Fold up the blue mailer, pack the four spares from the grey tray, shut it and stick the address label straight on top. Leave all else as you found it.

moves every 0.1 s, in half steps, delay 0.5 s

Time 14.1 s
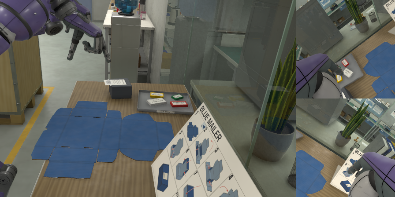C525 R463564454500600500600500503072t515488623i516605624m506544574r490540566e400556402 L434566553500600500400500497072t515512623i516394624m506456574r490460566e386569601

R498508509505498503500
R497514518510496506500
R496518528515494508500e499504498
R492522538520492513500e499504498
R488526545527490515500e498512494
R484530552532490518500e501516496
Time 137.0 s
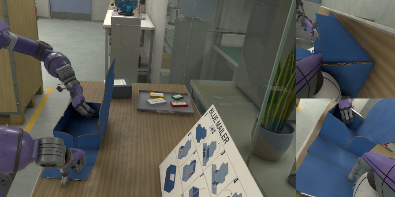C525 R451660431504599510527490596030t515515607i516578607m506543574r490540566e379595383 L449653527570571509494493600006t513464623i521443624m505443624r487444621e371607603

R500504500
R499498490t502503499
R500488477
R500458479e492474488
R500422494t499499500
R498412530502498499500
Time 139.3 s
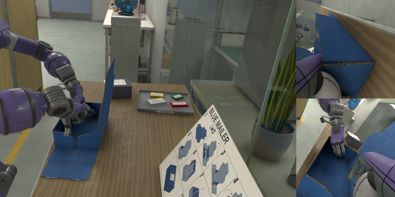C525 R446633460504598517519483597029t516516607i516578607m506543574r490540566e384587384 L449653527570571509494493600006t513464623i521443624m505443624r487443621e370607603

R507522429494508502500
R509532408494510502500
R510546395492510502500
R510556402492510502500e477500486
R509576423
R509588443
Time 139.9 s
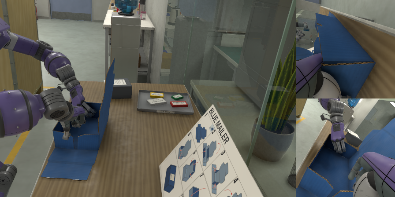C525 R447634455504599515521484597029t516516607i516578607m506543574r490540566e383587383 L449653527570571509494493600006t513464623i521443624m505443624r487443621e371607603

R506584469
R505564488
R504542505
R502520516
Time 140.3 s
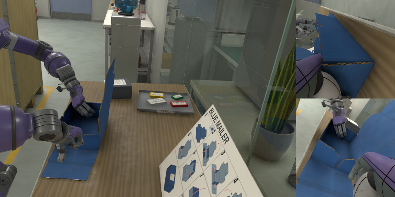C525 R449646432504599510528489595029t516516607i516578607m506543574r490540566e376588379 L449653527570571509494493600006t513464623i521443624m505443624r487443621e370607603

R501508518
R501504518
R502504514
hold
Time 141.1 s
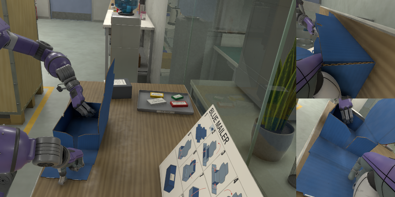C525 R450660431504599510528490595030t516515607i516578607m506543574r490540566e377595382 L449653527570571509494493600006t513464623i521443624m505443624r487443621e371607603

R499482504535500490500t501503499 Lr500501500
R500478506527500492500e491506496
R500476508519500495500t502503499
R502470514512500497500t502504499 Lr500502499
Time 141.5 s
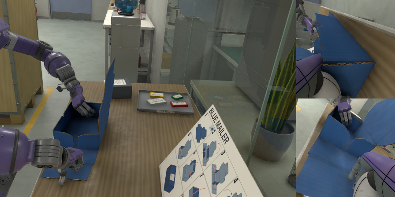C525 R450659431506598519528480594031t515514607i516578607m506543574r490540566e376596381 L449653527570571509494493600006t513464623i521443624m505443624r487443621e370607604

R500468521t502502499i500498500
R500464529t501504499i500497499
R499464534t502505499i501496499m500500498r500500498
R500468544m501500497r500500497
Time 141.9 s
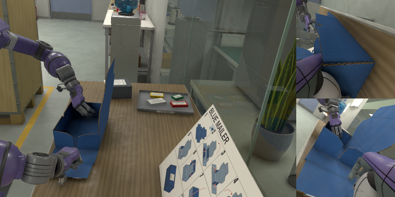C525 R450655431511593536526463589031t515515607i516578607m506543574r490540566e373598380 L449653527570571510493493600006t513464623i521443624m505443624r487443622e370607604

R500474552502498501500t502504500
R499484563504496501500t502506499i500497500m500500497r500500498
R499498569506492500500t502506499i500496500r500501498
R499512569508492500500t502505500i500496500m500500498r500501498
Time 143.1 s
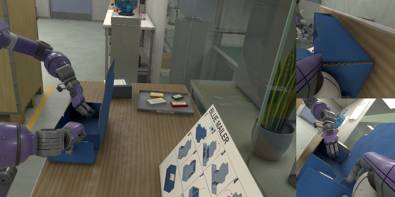C525 R449644454510589545519454587014t517526605i518566606m506544568r490541560e377597382 L449653527570571510493493600006t513464623i521443624m505443624r487444621e370607604

R500496469468492505500t501503500i500498500
R500498479476494505500i500498500r500500501
R501500489486498502500i500498500m500500501
R501504496492500500500t500503500i500497500
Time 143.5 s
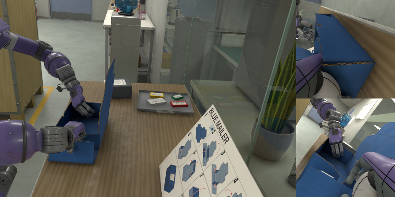C525 R449645454507592539514460591011t517528605i518565606m506544569r490541561e379598384 L449653527570571509493493600006t513464623i521443624m505443624r487444621e370607604

R501504496492500500500t500504499i500497499
R498504494492500502500t501505499i501496499m500500499r500500499
R498504494492500502500t501505499i501496499
R500504494494500502500t501505499i501496499
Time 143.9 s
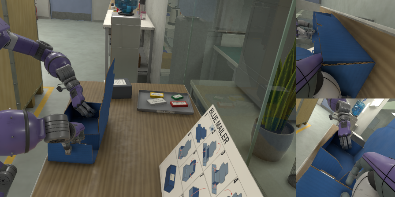C525 R448644447503598522511478597007t518531605i518562606m506544569r490541561e382593384 L449653527570571509494493600006t513464623i521443624m505443624r487444621e370607604

R501504496494500500500t500505498i500496499r500500499
R501504496494500500500t500505498i500496499m500500499
R499500496492500502500t500505498i500495499r500500499
R501490502492500502500t501506498i501495498m500501499e506484500
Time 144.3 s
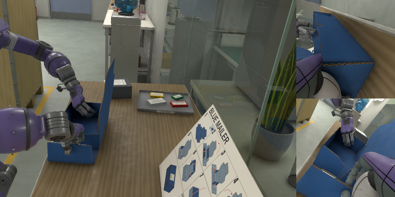C525 R448645446502599516511484598001t518535605i519559606m506543569r490541561e382592384 L449653527570571509494493600006t513464623i521443624m505443624r487443621e370607604

R501476510490500501500t501507498i501494498m500501499r500501499
R502462520490500501500t501508497i501493497m500501499
R502456531490500501500t501509496i501492496m500500499r500501499
R504452543486500502500t501510495i502490495m500500499r500500499
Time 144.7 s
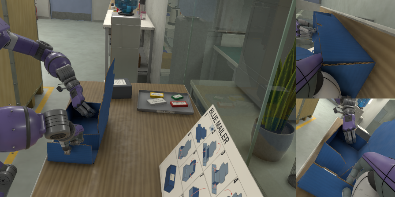C525 R448645445502599512511488599000t518539604i519555605m506543568r490541560e382591384 L449653527570571509494493600006t513464623i521443624m505443624r487443621e370607604

R504452551484500502500t501511494i502490494m500500499
R503458562484500502500t502512493i503489493m500500499r500500499
R503464570484500502500t502513492i502488492m500500499r500500499
R504476574484500502500m500500499r500501498e551474548
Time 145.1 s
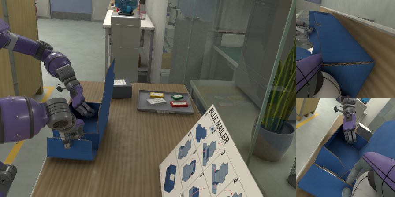C525 R447640447501600505511495599000t518539605i519554607m506544566r490542559e384587384 L449653527570571509494493600006t513464623i521443624m505443624r487443621e370607604

R504486574482500503500
R504496565482500503500t502515492i502486491m500501498
R503502555482500503500
R503506532
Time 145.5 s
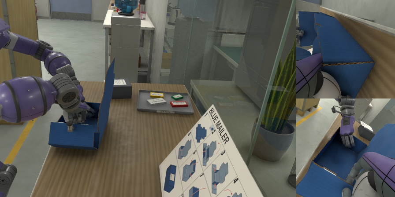C525 R448631457500600494511506599000t517539605i519554607m506544565r490542558e390583389 L449653527570571509494494600006t513464623i521443624m505443624r487443621e370606604

R502504514
R501504502500498500500
hold
hold
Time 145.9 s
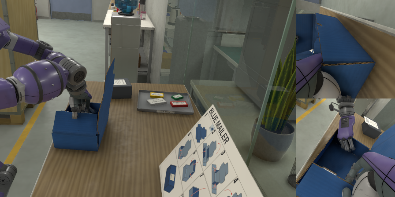C525 R448628470498598481512519597000t517539605i520554608m506545564r490543556e400578399 L449653527570571509494493600006t513464623i521443624m505443624r487443621e370607604

R502502499t502511494i502489492
Rt501504498i501496497
R502504499t500499500i500501500
Rt500499500
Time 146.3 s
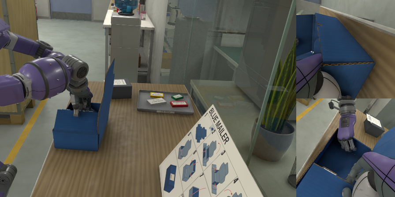C525 R448628473498597477511523597000t517540605i519555608m506545563r490543556e403578403 L449653527570571509494493600006t513464623i521443624m505443624r487443621e370607603

Rt500498500i500502500
Rt500498500i500502500
Rt500494501i499507499m500499502r500499501
Rt500488501i498511499m500499505r500498505
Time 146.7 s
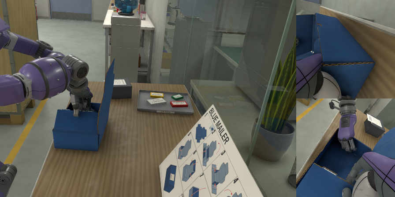C525 R448628473498597477511523597000t517539605i519555608m506545563r490543556e403578403 L449653527570571509494493600006t513464623i521443624m505443624r487443621e370607604

Rt499483499i498513499m500498507r500499505
Rt500483499m500499507r500499505
Rt500487499i499505500m500500506r500499505
Rt501492499r500499504
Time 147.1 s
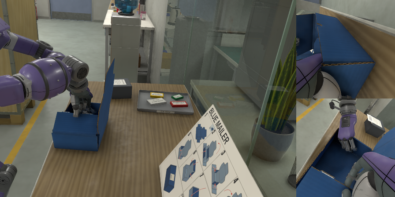C525 R448629473498597478511522597000t517536606i519558609m506545563r490543556e403578403 L449653527570571509494493600006t513464623i521443624m505443624r487443621e370607604

R501502498t501496499m500500503r500499503
R501502487502500499500t501498498
R501502475504500499500t501500498m500500501
R501504460510500499500
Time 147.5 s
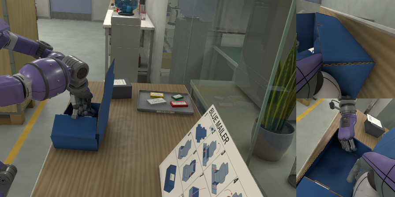C525 R448629473498597478511522597023t517519606i517571607m506543571r490541562e403578403 L449653527570571509494493600006t513464623i521443624m505443624r487443621e370607604

R501508452516500499500t501501498
R500514448522502498500t500501498
R498512451522500498500
R499486467514500498500t499501500e473500472
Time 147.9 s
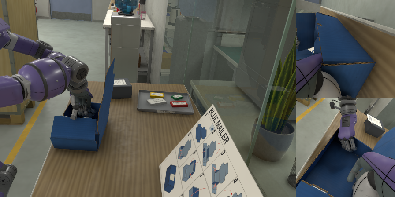C525 R448629471498598478511522597027t518516607i517572608m506543574r490540566e403578402 L449653527570571509494493600006t513464623i521443624m505443624r487443621e370607604

R503458481506502500500t499501500e487480485
R502444470510508497500
R500452442518516497500t499502500
R499470409529526494500
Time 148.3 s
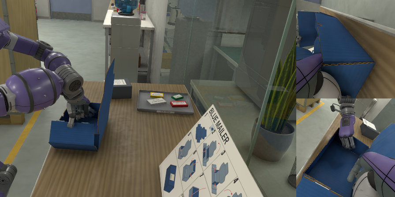C525 R448630462499600491512509599024t518519606i517572608m506543574r490540566e396581394 L449653527570571509494493600006t513464623i521443624m505443624r487443621e370607604

R500486390537532492500
R499498407531528491500
R499500436521520494500
R501500468
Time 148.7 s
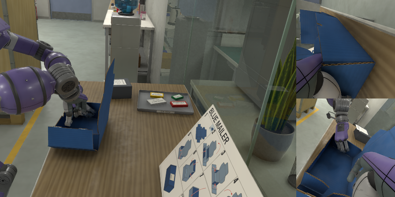C525 R448622456501600499515501599023t517520606i517572608m506543574r490540566e391580388 L449653527570571509494493600006t513464623i521443624m505443624r487443621e370607603

hold
R502502501501500502500
hold
hold
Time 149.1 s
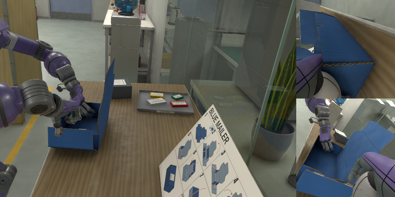C525 R447619437508598520533478592021t517521606i517572608m506543574r490540566e373581376 L449653527570571509494493600006t513464623i521443624m505443624r487443621e370607604

hold
Rt500499505i500504506m500500504r500500501
Rt502490514i500514515m499501520r500498513
Rt501478517i501526516m498529544r498510539
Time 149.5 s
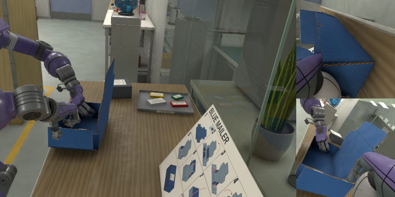C525 R447619435509597523535476590021t517521606i517572608m506543574r490540566e370581375 L449653527570571509494493600006t513464623i521443624m505443624r487443621e370607604

Rt500470512i503528509m498555545r497547554
Rt500476504i505518502m499554529r496565542
Rt498488500m500537509r499550518
Rt498496499i502502500m500517500r501529500
Rr501511498
hold
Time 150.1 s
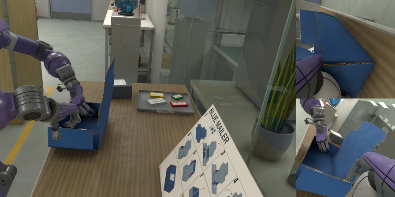C525 R447619435509597523535476590040t518512619i516587622m505546597r490538581e370581375 L449653527570571509494493600006t513464623i521443624m505443624r487443621e370607604

R499504498502502499500t499502501i500493502m500498500r500499499
R490526494509506495500t499508501i500488501m500491500r500492499
R481550491516512491500t499511501i500488501m500488500r500489500
R485566492521510492500t500513501i500490500m500488500r500488500
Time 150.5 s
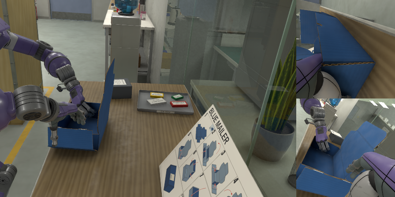C525 R447619435509597523535476590096t516489623i521605624m504603626r487600623e370581375 L449653527570571509494493600006t513464623i521443624m505443624r487443621e370607604

R493568498519504493500i500489500m500488500r500488500e480516495
R501558502515500494500i500489500m500488500r500488500e496516501
R503540503509500495500t500503498i500490500m500488500r500488500
R502522501t500507499i500496500m500494500r500494500
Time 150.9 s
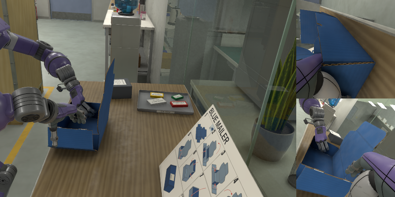C525 R447621435511596525537473589096t515490624i521599626m504603625r488603622e368582374 L449653527570571509494493600006t513464623i521443624m505443624r487443621e370607604

R502506501502500499500t500510500i500496500m500495500r500495500
Rt500506500i500499500m500499500r500497500
Rt500507500i500493499m500495499r500497500
Rt500501500i500498500m500498500
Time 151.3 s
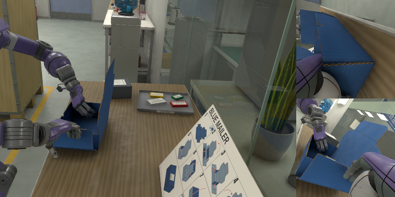C525 R445633434517592536538460583067t515504625i521585626m504587625r488587622e362585372 L449653527570571509494493600006t513464623i521443624m505443624r487443621e370607604

Rm500499500
R501500502t501513498i500494499m500496499
Rt500502500i500501500m499500500
R501500502t500501500i500501500m500501500
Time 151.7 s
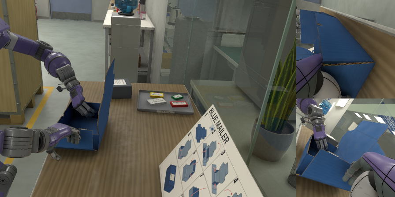C525 R445636435518591538538458582052t515512625i521579626m504579625r488579622e363586372 L449653527570571509494493600006t513464623i521443624m505443624r487443621e370607604

Rm500502501
hold
hold
R503502510502498499500
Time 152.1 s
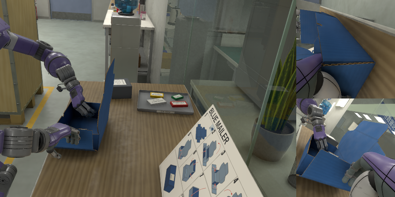C525 R445635435518591538538458582040t516519624i521573625m504575625r488578622e363586372 L449653527570571509494493600006t513464623i521443624m505443624r487443621e370607604

R504506522506496498500
R505510540509492495500
R507512554513490494500
R510510564515488494500
R511510568517484493500i500501500
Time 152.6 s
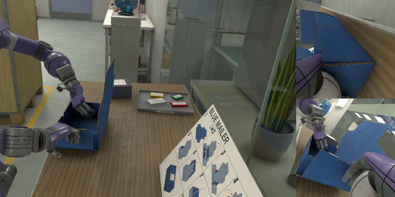C525 R445635435518591538538458582045t515517624i521576625m504577626r488578622e362586372 L449653527570571509494493600006t513464623i521443624m505443624r487443621e370607604

R510508564519482495500
R509506562519482495500e531558535
R510502557517480493500e528562540
R509502554516480491500e528558542
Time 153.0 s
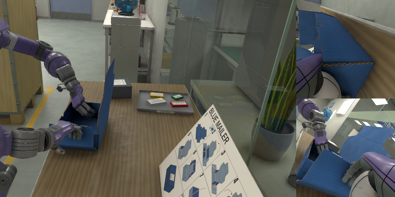C525 R446637446518586548530449580045t515517624i521576625m504577626r488578622e367591375 L449653527570571509494493600006t513464623i521443624m505443624r487443621e370607603

R511500545514482490500e526548540
R508502537507484490500t500502500i500498500m500498500r500497500e523538537
R507504525486482487500t500506500i500497500
R502508516466482483500t500510498i500495499m500497499r500494500
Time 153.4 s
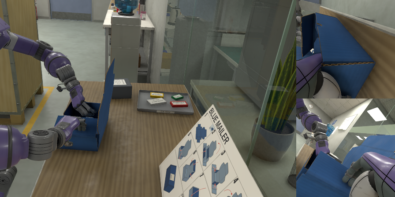C525 R447637458515579559519439577045t515517624i521577625m504577626r488578622e372599380 L449653527570571509494493600006t513464623i521443624m505443624r487443621e370607603

R501510510457492479500t500507499i500496499m500498499
R500512508456502477500t499506499i500495499m500497499r500495500
R498512507458508477500
R498514507464510475500i500496500
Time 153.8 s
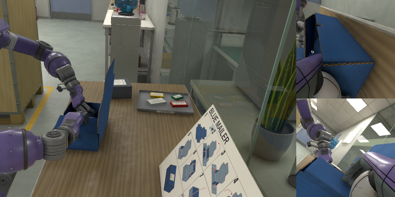C525 R448637466512574567505433574044t515517624i521576625m504576626r488577622e377609388 L449653527570571509494493600006t513464623i521443624m505443624r487443621e370607604

R499510504479506483500i500496500m500499500r500498500
Rt500502500i500496500m500499500
R502506499498500499500t500503500m500498500
Rr500499500
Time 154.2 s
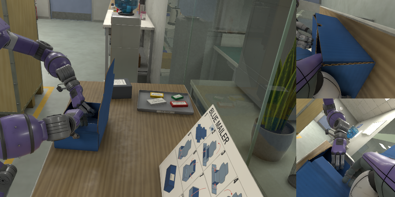C525 R448639468522588543493458590034t516524624i521574625m504573625r488571622e381604388 L449653527570571509494493600006t513464623i521443624m505443624r487443621e370607603

Rt500503500i500496500r500498500
R502506501498500501500t500504499m500498500
R501512502489504491500i500495499
R499520504478510481500r500499500
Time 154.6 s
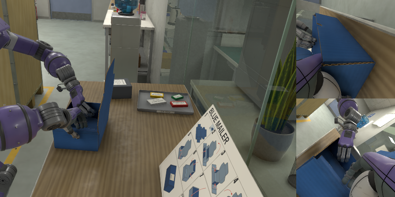C525 R448641468533590530493471595031t516526624i521572625m504572624r488568622e380600385 L449653527570571509494493600006t513464623i521443624m505443624r487443621e370607603

R498524507474512474500t501503500
R498528507476512475500
R498532509476512482500t502505499m500499500e504498501
R498534509477512486500t502507499i500499501r500499500
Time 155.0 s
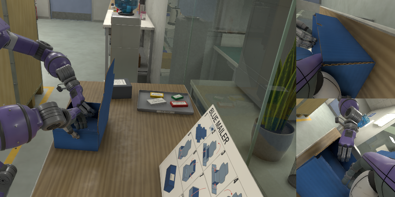C525 R448641468534590529493472596029t516526624i521571625m504570624r488567622e380599385 L449653527570571509494493600006t513464623i521443624m505443624r487443621e370607603

R500532508479512491500t503508498i500498500m500498500
R500534508482512495500t503507499m500499500
R500534508485510500500t501502500i500500499m500501500
R500536508486508502500t502497501i501504501m500499501r500497500
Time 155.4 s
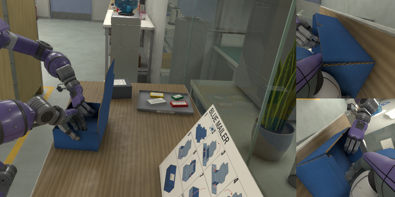C525 R448644468551586510498490599026t515527624i521567624m504569624r488566622e379597384 L449653527570571509494493600006t513464623i521443624m505443624r487443621e370607603

R499528502493504504500i501504502m500497501r500495500
R496516495502500501500i501504502
R498514492509494502500m500495500r500495500
R497512490513490501500t501508499i500496499m500498499r500502500
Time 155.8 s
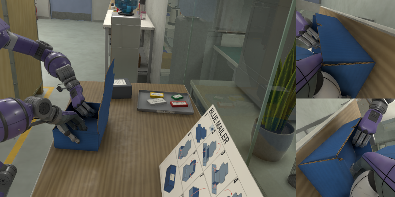C525 R448649469557582493506504600026t513525624i520566624m504567624r488565622e382600387 L449653527570571509494493600006t513464623i521443624m505443624r487443621e371607603

R499510488519486501500t502521495i499487497m500495498
R500508485523486502500t503532489i499482495m501491496
R501506487521488500500t504532487i499481494m501489495r500500499
R502502491513492501500t505530488i500480493m501486494r500495498
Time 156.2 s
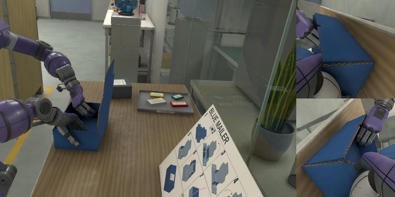C525 R448651469556582492507505600031t514523624i521571626m504566626r488561622e382601387 L449653527570571509494493600006t513464623i521443624m505443624r487443621e370607603

R500500500494502502500t505526490i499479493m500485494e506490500
R502500506480514502500
R501498504490508501500i499481493
R502500499513494501500t506525490i500483494m501488495
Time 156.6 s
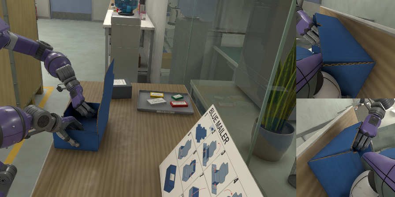C525 R447652467556582510497490599019t514532622i521568625m504565625r488563622e378598383 L449653526570571509494493600006t513464623i521443624m505443624r487443621e370607604

R501500496527482499500
R503498497522486498500
Ri499487495r500496499
Rt506521491i499488495m500491495
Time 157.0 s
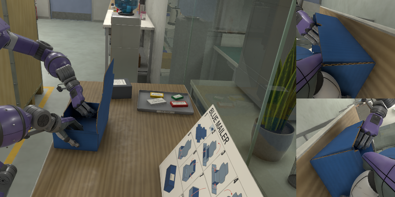C525 R447652467556583502501498600013t513534622i520563624m504562625r488560621e379597383 L449653527570571509494493600006t513464623i521443624m505443624r487443621e370607604

Rt505513496i499493498m500494497r500497499
Rt505515495i499492497m500493496
Rt505518493i499490496m500492496r501496499
Rt506522491i499488495
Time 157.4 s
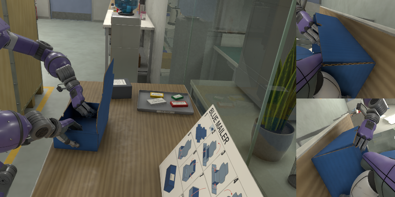C525 R448652466555582517492485599010t514536622i522561624m504560625r488560621e377596382 L449653527570571509494493600006t513464623i521443624m505443624r487443621e370607604

R499498502t506523490i499488495m501491495
Rt506526490i499485495m501489495r500495498
Rm501488495 Lr501502500
hold
Rt506526489
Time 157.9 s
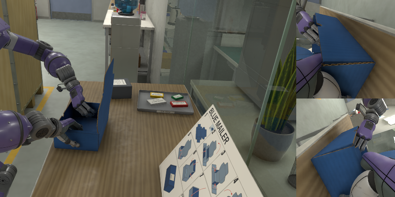C525 R448652466555581517492485599010t514535622i521561624m504560625r488559621e377596382 L449653527570571509494493600006t513464623i521443624m505443624r487443621e370607604

hold
R499504504499502498500t506522491i500489495m500491495
R497508505492508492500t506517494i500492497m500492496
R496510507482512486500t505514496i500494498r500497499
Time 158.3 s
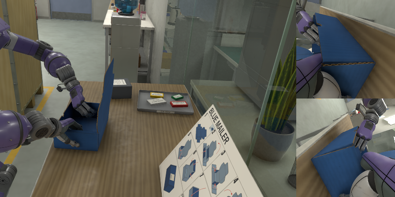C525 R447652466555582517492485599008t514536622i521560624m504559625r488559621e377596382 L449653527570571509494493600006t513464623i521443624m505443624r488443622e370607604

R496514509479516483500t505511497i499495498m500494497e493536510
R496518507480516481500t505510497i499496498e485554513
R497520505483516476500i500498499m500496498e479560512
R497522505486514481500i500499500e483548513
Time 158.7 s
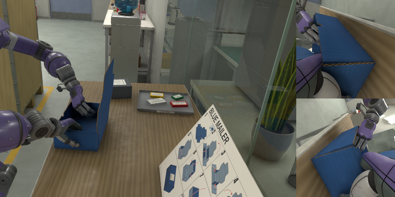C525 R447652466556581515493486599008t514536622i521559624m504559625r488558621e377596382 L449653527570571509494493600006t513464623i521443624m505443624r488443622e370607604

R499526502490512488500t502512496i500498499m500498499r500500501e489536513
R499530504488512493500t502511497i500498500
R499530504484514496500
R499530504493506496500m500499500r500499500
